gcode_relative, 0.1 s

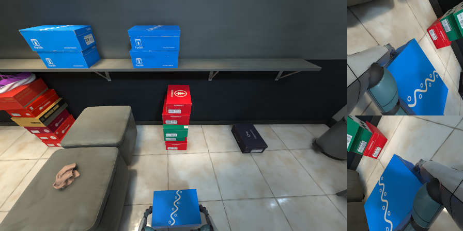R 448 -97 171, 28 92 -26, 71 -38 -59, 119, tips 21 -44 130, 29 166 125, 5 168 126. L 444 64 169, 34 -90 -28, -68 -44 58, 119, tips 21 44 130, 29 -167 124, 5 -168 126. Base. Head 0 42. Camera 303 0 1100, 74 0 -67, 0 -100 0

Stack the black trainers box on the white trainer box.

T1 G91 G1 X7.2 Y0.5 Z22.5
T1 M100 (index) 0.0 -1.8 1.1
T1 M100 (middle) 0.5 -1.8 0.6
T2 G91 G1 X6.6 Y1.2 Z21.5 A0.2 B0.1 C0.2 S119.0
T2 M100 (index) -0.1 1.7 0.9
T2 M100 (middle) -0.1 1.8 1.0
